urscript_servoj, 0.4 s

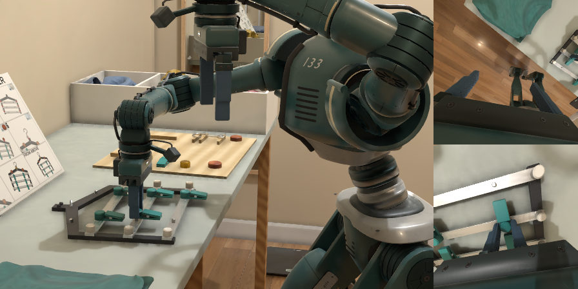R joints 73 25 -82 95 75 -92 -93, 455 -70 39, 0 0 -100, 32 95 0, 23. L joints 145 63 -115 103 -61 109 -140, 371 330 346, 0 0 -100, 0 -100 0, 110. Torso joints 346. Base. Camera 585 1377 556, -20 -95 -25, -98 20 2
servoj([1.2758, 0.4366, -1.4230, 1.6599, 1.3053, -1.6135, -1.6190]) # right
rq_move(201) # right
servoj([2.5391, 1.0999, -2.0020, 1.8058, -1.0570, 1.9080, -2.4410]) # left
rq_move(0) # left
set_torso([0.346])
set_base([0.000, 0.000, 0.0000])

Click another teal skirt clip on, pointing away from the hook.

servoj([1.2429, 0.4284, -1.4432, 1.6276, 1.2750, -1.5764, -1.6376]) # right
rq_move(224) # right
servoj([2.5330, 1.0950, -2.0041, 1.7976, -1.0590, 1.9051, -2.4464]) # left
